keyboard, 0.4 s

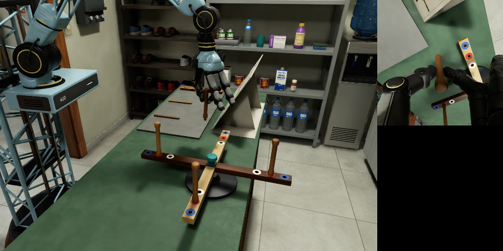R 65 373 983, 1 100 -4, 67 -4 -74, 8, tips 0 -17 175, 30 103 173, 0 14 177, -30 102 174. Base. Camera 574, 0 45 89, 100 0 0

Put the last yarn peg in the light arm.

> d48 f5 s67 x8
